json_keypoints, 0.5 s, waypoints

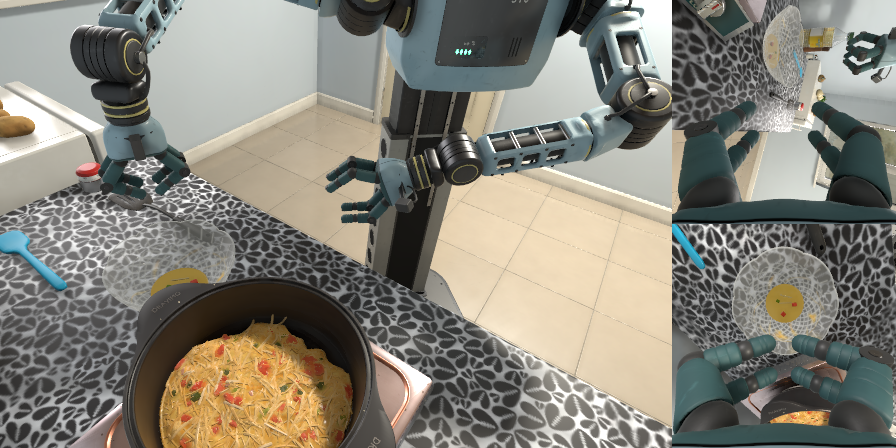R 296 -622 237, 0 0 -100, -31 95 0, 13, tips 19 -15 109, 19 15 109, -19 15 109, -19 -14 109. L 274 -300 194, -15 -90 -41, -7 -40 91, 57, tips 19 37 131, 19 -37 131, -19 -37 131, -19 37 131. Camera 881 -424 635, -76 15 -63, 15 99 4
{"right": {"points": [295.3, -621.5, 357.4, 300.9, -637.2, 237.4, 290.8, -605.8, 237.4], "thumb": [18.6, -14.6, 109.2], "index": [18.6, 14.6, 108.9], "middle": [-18.6, 14.6, 108.9], "ring": [-18.6, -14.5, 108.6]}, "left": {"points": [292.1, -192.4, 243.4, 271.0, -315.8, 229.4, 276.3, -284.7, 159.1], "thumb": [18.6, 36.7, 131.1], "index": [18.6, -36.5, 131.1], "middle": [-18.6, -36.5, 131.1], "ring": [-18.6, 36.5, 131.1]}}

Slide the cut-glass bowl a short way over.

{"right": {"points": [294.4, -621.1, 255.4, 300.0, -636.9, 135.4, 289.9, -605.4, 135.4], "thumb": [18.6, -14.8, 109.3], "index": [18.6, 15.2, 109.0], "middle": [-18.6, 15.2, 109.0], "ring": [-18.6, -15.2, 109.0]}, "left": {"points": [291.8, -192.5, 153.0, 270.7, -316.1, 139.1, 275.9, -284.8, 68.5], "thumb": [18.6, 37.1, 131.3], "index": [18.6, -36.8, 131.3], "middle": [-18.6, -36.8, 131.3], "ring": [-18.6, 36.8, 131.3]}}
